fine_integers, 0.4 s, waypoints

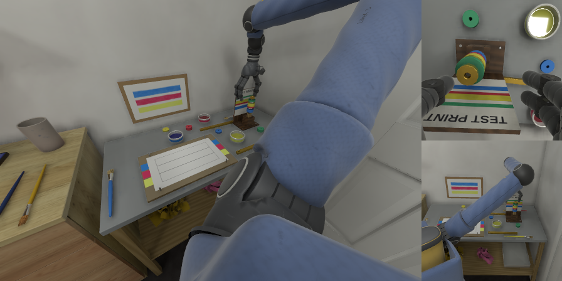R 275 -917 211, 1 1 -100, 56 83 1, 93, tips 0 -63 177, 15 51 178, -15 53 178. Base. Head -63 37. Camera 90 -86 504, 36 -71 -61, -89 -46 0
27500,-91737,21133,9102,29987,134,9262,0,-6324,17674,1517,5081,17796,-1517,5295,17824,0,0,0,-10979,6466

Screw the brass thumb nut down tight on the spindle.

26615,-92334,21072,9114,29993,43,6190,0,-4867,17675,1517,3193,17802,-1517,3407,17828,7,-3,1,-10949,6466
